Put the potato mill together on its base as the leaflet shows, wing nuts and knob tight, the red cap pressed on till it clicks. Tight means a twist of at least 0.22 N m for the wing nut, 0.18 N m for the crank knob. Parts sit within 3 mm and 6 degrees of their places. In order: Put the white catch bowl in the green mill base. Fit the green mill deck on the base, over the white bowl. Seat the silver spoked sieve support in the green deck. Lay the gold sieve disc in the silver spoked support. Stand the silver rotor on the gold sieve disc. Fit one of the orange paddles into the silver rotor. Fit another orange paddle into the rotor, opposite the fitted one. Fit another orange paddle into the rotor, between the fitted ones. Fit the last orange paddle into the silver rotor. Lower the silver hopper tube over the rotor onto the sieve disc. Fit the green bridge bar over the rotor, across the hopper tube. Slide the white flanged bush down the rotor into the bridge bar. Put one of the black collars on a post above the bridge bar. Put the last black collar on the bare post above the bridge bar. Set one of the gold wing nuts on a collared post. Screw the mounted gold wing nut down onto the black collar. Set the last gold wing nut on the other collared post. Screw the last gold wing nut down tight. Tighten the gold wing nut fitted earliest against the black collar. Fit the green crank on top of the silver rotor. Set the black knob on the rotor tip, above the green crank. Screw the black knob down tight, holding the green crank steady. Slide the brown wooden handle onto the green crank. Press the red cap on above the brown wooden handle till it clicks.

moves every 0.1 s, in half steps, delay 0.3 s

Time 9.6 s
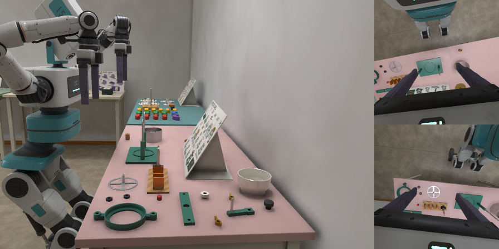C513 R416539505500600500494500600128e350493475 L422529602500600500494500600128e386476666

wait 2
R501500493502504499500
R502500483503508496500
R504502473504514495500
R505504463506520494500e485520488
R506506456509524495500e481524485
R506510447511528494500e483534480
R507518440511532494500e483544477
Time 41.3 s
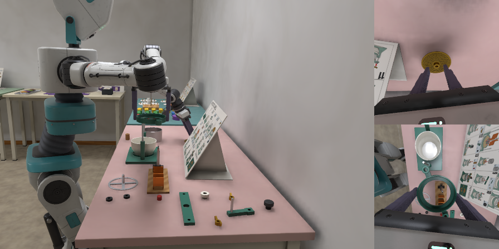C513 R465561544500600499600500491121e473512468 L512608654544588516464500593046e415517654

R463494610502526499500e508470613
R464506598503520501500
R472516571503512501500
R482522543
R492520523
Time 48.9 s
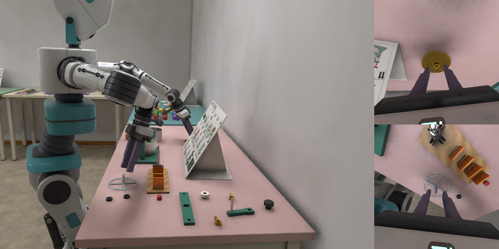C513 R446603506472594480559500419038e457520447 L512608654544588516464500593046e415517654

R487534493
R492528493
R495520496500500500462
R496510497
R500504500
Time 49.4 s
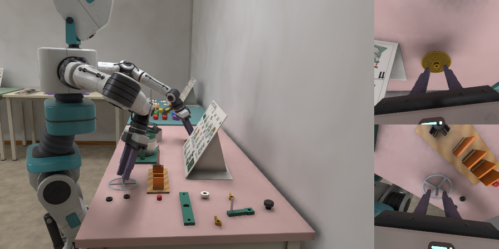C513 R443610504472594480559500419038e457522447 L512608654544588516464500593046e415517654

hold
R500500500
hold
hold
hold
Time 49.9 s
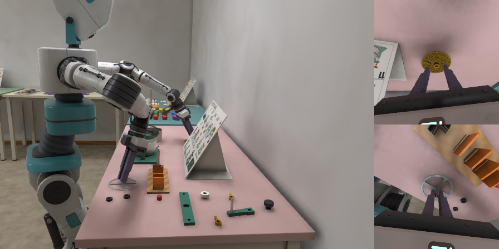C513 R442613504472594480559500419009e457522447 L512608654544588516464500593046e415517654

R500496500
R500478504
R500456513
R503436535500502500500
R502426560
R500426581
R495428593498502501500e573484586
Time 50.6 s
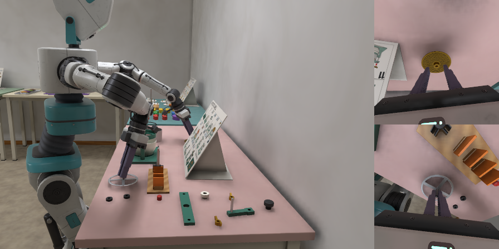C513 R442608505473594480559500419008e456521447 L512608654544588516464500593046e415517654

R486426598500504500500e568472595
R476426596501504502500
R467428592501504502500
R464430594501504502500
R465436597501504502500
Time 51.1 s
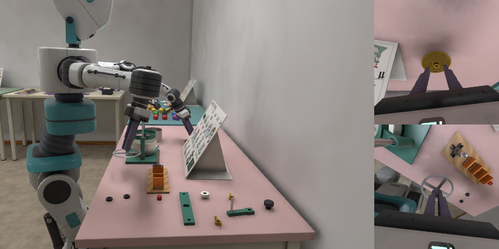C513 R441587527473594480557499418008e472517466 L512608654544588517464500593046e415517654

R470444602501506502500
R484458610
R502474614503506501500
R529500607
R555520591502504499500
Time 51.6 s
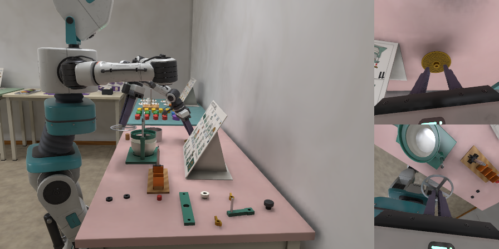C513 R432569554471594481554499416008e482509498 L512608654544588516464500593046e415517654

R570540565502504499500
R572552541
R553552519
R532544506501502497500
R518530500
